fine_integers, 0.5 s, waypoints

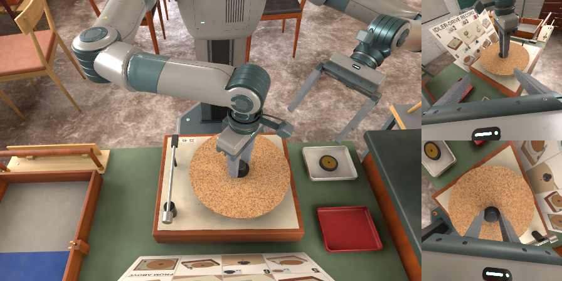R 652 26 920, 0 -1 -100, 77 -64 0, 44. L 579 214 995, 54 -62 -57, -75 -66 0, 128. Base. Camera 1012 -30 1514, -60 -2 -80, 1 100 -4
65172,2612,91989,28393,13299,-29,4383,57925,21435,99531,22692,-10256,11806,12800,0,0,0

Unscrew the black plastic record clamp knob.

65179,2680,91974,30770,-6143,27,4383,57914,21426,99547,22692,-10257,11808,12800,-7,2,-1
